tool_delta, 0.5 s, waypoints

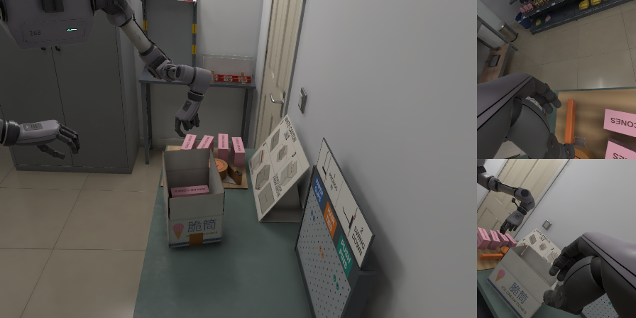R -429 571 882, 41 87 27, 73 -50 47, 22, tips 15 28 125, 22 65 125, 5 66 125, -12 66 122, -32 67 109. L -141 739 1371, 24 95 19, 74 -31 60, 59, tips 15 -10 124, 24 -83 126, 5 -84 125, -11 -40 66, -27 -37 59. Base. Camera 1803, 4 53 84, 100 -8 0

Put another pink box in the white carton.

R500500500500500500501t500501500i500500500m500500500r500500500l500500500 L605541578519482583499t500500500i500500500m500500500r500500500l500500500 B500500500
